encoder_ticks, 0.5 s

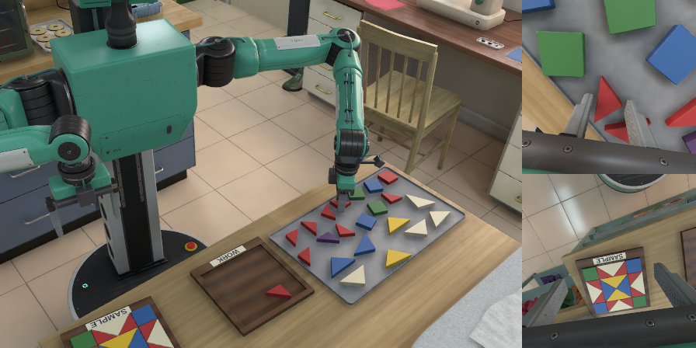R joints 105 56 -86 126 -74 98 -109, 443 -233 1042, 0 0 -100, 0 100 0, 110. L joints 80 84 -99 116 81 -74 -89, 439 466 804, 0 0 -100, 84 -55 0, 41. Torso joints 573. Base. Camera 1350 -375 1853, -67 41 -62, 50 86 4
3240,2689,1064,3476,1205,3163,803,110,2961,3002,924,3370,2965,1206,1032,41,573,0,0,2048

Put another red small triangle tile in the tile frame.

3240,2690,1064,3477,1205,3163,803,110,2963,3002,927,3370,2969,1201,1030,24,573,0,0,2048
